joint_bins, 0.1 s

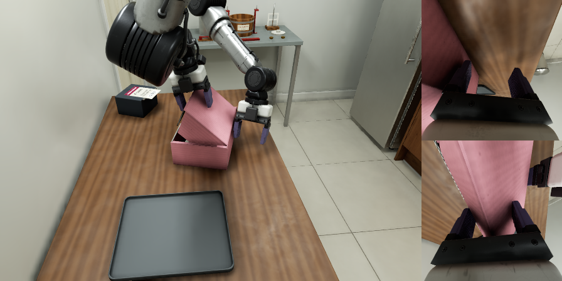R joints -29 11 -82 91 -41 -80 8, -94 34 997, 23 -3 -97, 96 -14 23, 73. L joints -21 11 -47 84 16 -54 -73, 70 9 897, -14 -35 -93, 93 -37 -1, 74. Torso joints 733. Base. Camera -16 -727 1401, -4 82 -58, 100 4 -1

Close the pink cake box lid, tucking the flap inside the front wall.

129 128 129 125 131 131 128 196 128 128 128 128 128 128 128 200 128 128 128 128
